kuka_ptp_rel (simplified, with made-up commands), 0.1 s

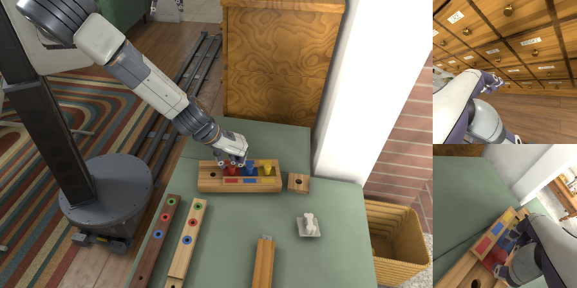R joints -9 118 -44 102 24 1 94, 404 -598 66, 0 -1 -100, 98 -18 0, 19, tips 15 23 124, 15 70 125, 6 44 70, -10 41 62, -22 40 56. L joints 100 39 -82 132 68 -97 90, 442 91 255, 0 0 -100, -100 0 0, 96, tips 15 12 123, 21 -106 124, 4 -106 125, -13 -107 122, -28 -104 102. Torso joints 626. Camera 146 -1126 693, 27 68 -68, 92 -39 -2

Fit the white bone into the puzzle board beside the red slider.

R: GRIP(19.1)
R: SET_middle({middle_x 0.0, middle_y -0.9, middle_z 1.9})
R: SET_ring({ring_x 0.0, ring_y -0.1, ring_z 1.0})
